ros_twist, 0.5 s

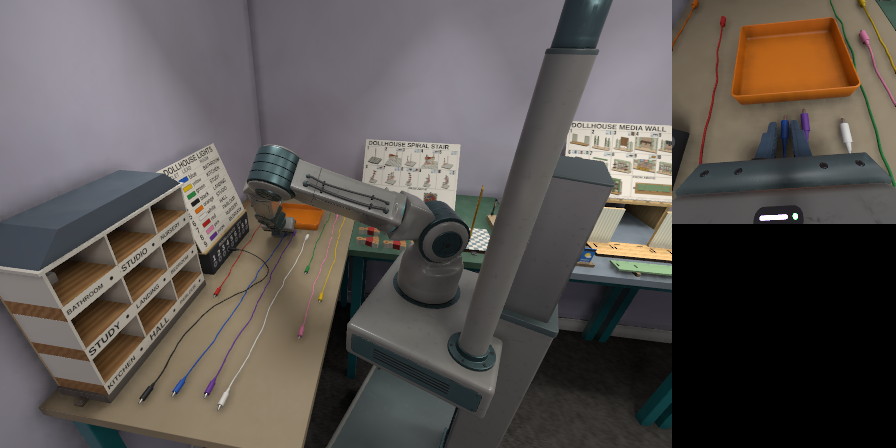R 630 -129 817, 28 -63 -72, -92 -40 0, 19. Base. Camera -57 652 1426, 45 -75 -49, -86 -52 2

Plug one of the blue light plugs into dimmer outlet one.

twist: {linear: {x: 0.001, y: 0.000, z: -0.001}, angular: {x: 0.00, y: 0.00, z: 0.00}}
gripper: {position: 0.000}
cmd_vel: {linear: {x: 0.000, y: 0.000}, angular: {z: 0.000}}
